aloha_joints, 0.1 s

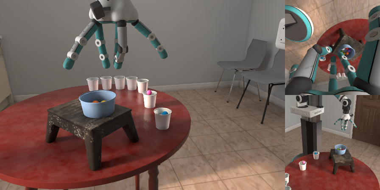R joints -84 45 75 -5 58 70, 148 651 324, 8 2 -100, 96 28 8, 28, tips 0 -16 146, 111 -36 129, 14 21 155, -12 22 155, -111 -36 130. Torso joints 774. Camera -364 678 427, 92 -17 -35, -18 -98 -1
[-1.464, 0.780, 1.313, -0.087, 1.019, 1.229, 0.18, 0.000, -0.016, 0.146, 0.111, -0.036, 0.129, 0.014, 0.021, 0.155, -0.012, 0.022, 0.155, -0.111, -0.036, 0.130, 0.774]

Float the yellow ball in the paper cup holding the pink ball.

[-1.418, 0.867, 1.205, -0.122, 1.051, 1.480, 0.18, 0.000, -0.017, 0.147, 0.112, -0.036, 0.130, 0.013, 0.020, 0.155, -0.012, 0.022, 0.155, -0.111, -0.036, 0.130, 0.774]
